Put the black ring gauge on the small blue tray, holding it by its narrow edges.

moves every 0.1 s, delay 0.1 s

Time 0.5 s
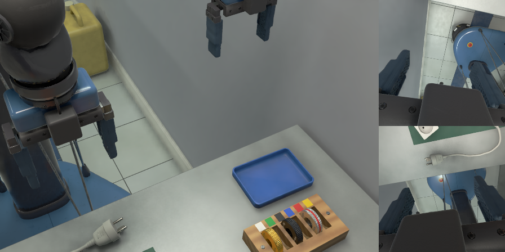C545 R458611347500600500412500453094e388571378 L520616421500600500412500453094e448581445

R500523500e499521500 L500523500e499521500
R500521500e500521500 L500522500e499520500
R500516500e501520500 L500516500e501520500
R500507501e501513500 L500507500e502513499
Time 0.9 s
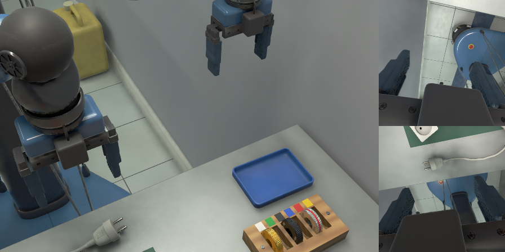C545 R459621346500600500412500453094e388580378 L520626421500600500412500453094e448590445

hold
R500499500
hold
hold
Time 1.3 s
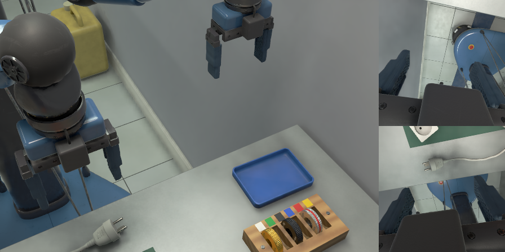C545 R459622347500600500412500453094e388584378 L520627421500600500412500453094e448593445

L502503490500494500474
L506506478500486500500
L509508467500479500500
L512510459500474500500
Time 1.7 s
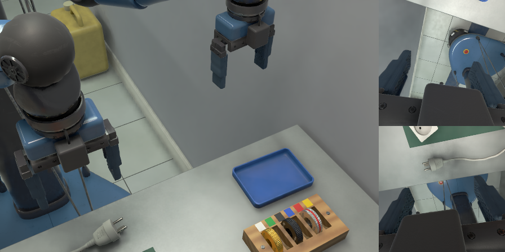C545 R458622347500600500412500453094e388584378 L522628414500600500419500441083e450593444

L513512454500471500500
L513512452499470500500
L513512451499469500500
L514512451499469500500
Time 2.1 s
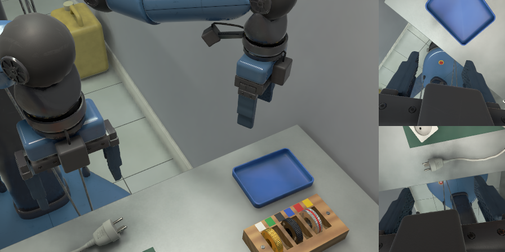C545 R459622347500600500412500453094e388584378 L527634393500600500453500412068e460592437

L514512452499469500500
L514512452499470500500
L514512451500470499500
L513511452500469499500
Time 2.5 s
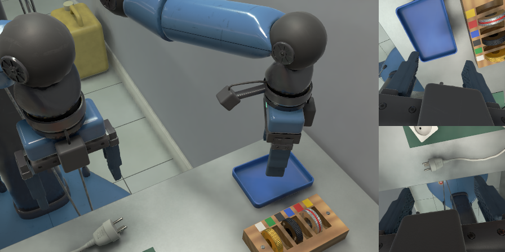C545 R459622347500600500412500453094e388584378 L533640372500600501499501400068e471587425

L513511455499471500500
L512510459499474500500
L509507469499481499500
L506504481499488499500
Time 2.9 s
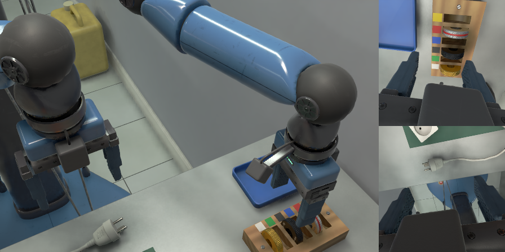C545 R459622346500600500412500453094e388584378 L538644352500600501540501408068e482578410

L503501491499494500500
L500499498499498500500
hold
L500500501
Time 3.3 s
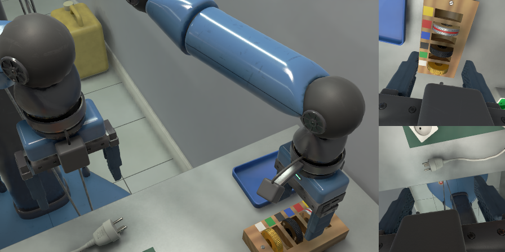C545 R458622347500600500412500453094e388584378 L539645349500600500547500412068e484575406

hold
hold
L501509500
L501518500500501500500
L500522500
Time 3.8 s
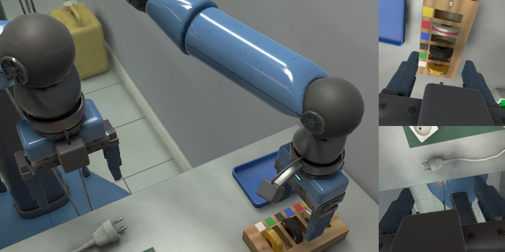C545 R459622346500600500412500453094e388584378 L539647349500600500547500412068e485574406

L500522500
L500518500
L500512500
hold
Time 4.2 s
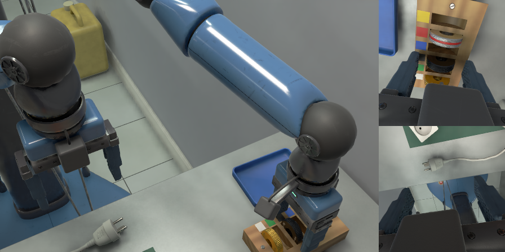C545 R459622346500600500412500453094e388584378 L540656349500600500546500411068e487571403

L499500500
L499500501500500500460
L500500501500500500460
L500499500500500500460
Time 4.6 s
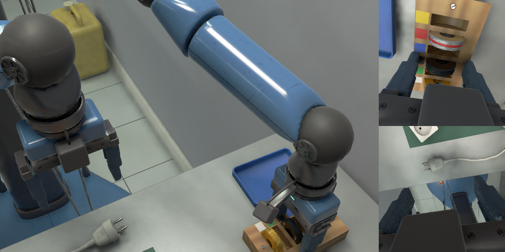C545 R458622347500600500412500453094e388584378 L539658349500600500546500411068e487571403

hold
L500500500500500500460
L500500500500500500460
L500500500500500500490
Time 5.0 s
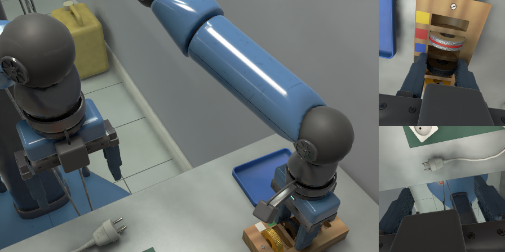C545 R459622347500600500412500453094e388584378 L539658349500600500546500411044e487571403

L500500500500500500490
L500500500500500500490
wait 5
L500490500
L500480500500501499500
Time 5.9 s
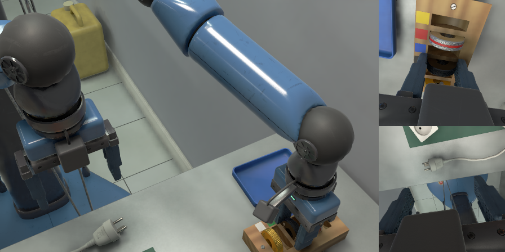C545 R459622346500600500412500453094e388584378 L539656349500600500546500411044e487572403

L500471500
L499466504
L498471519
L497481536
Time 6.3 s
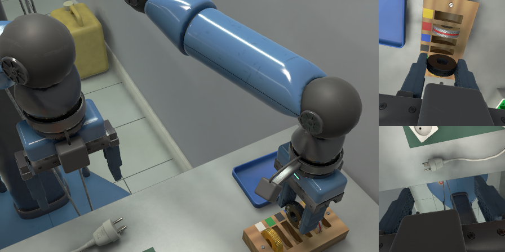C545 R458622346500600500412500453094e388584378 L539643352501600500545499411044e482577409

L496496547
L496509551
L496517548
L496519541
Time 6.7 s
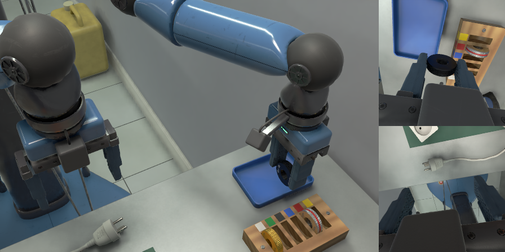C545 R459622347500600500412500453094e388584378 L538644371501600500545499411044e477584420

L497515529
L498510518
L499505509
hold
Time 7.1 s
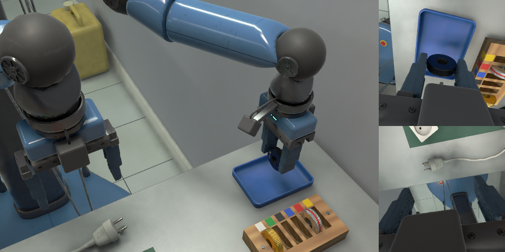C545 R459622346500600500412500453094e388584378 L537650382500600500545500411044e471588428

hold
hold
L500507500
L500514500500499501500
L500515500
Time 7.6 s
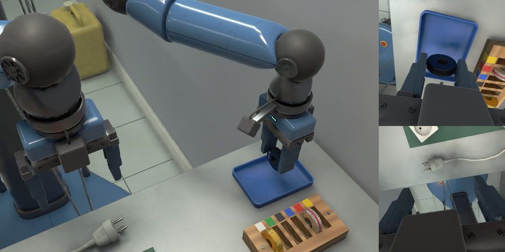C545 R459622347500600500412500453094e388584378 L537652383501600500545500411044e471588428

L500513500
L499510500
L499507500
hold
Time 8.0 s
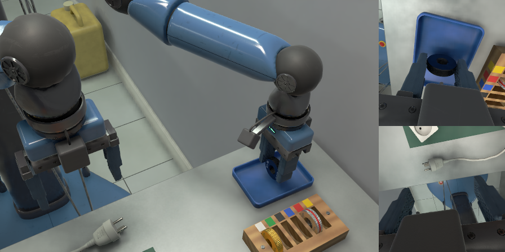C545 R459622346500600500412500453094e388584378 L537658383500600500546500411044e472588428

L500500500
hold
hold
L500500500500500500516
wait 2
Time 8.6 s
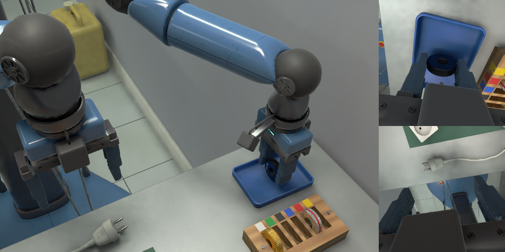C545 R459622347500600500412500453094e388584378 L537659382500600500546500411044e472588427

hold
hold
hold
L500498500
L500491500
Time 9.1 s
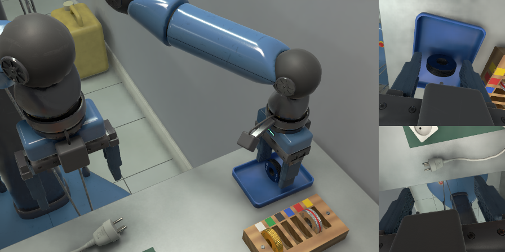C545 R459622347500600500412500453094e388584378 L537659382500600500546500411060e472588427

L500482501
L499474501
L498469501500500500534
L493465504
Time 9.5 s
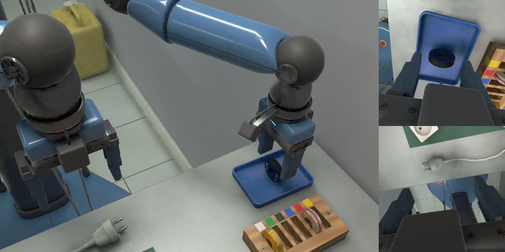C545 R459622347500600500412500453094e388584378 L537652383500600500546500411060e471588428

L487463509
L481468513
L479476514
L483484511
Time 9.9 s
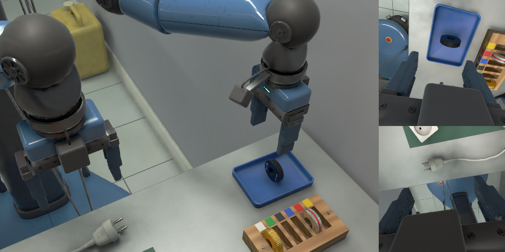C545 R459622346500600500412500453094e388584378 L531635387500600500546500411084e465590433

L489490507
L495496503
L499499501
hold
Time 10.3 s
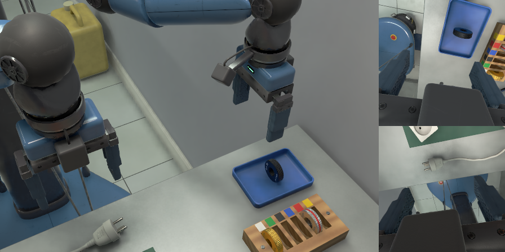C545 R458622347500600500412500453094e388584378 L527632390500600500546500411094e463591434

hold
hold
hold
hold
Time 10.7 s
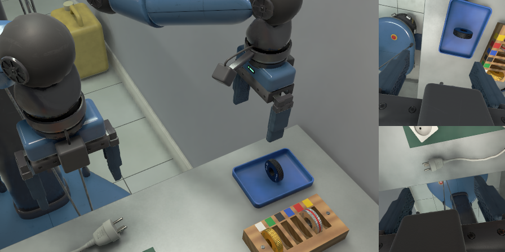C545 R458622347500600500412500453094e388584378 L527632390500600500546500411094e463591434

hold
hold
hold
hold
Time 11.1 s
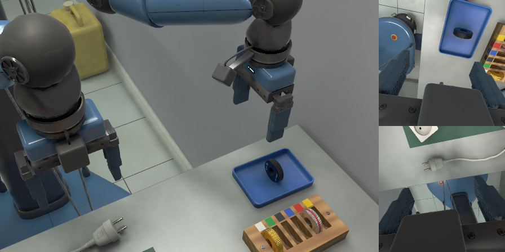C545 R459622347500600500412500453094e388584378 L527632390500600500546500411094e463591434

hold
hold
hold
hold
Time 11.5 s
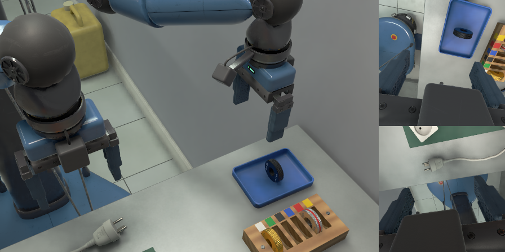C545 R459622347500600500412500453094e388584378 L527632390500600500546500411094e463591434

done
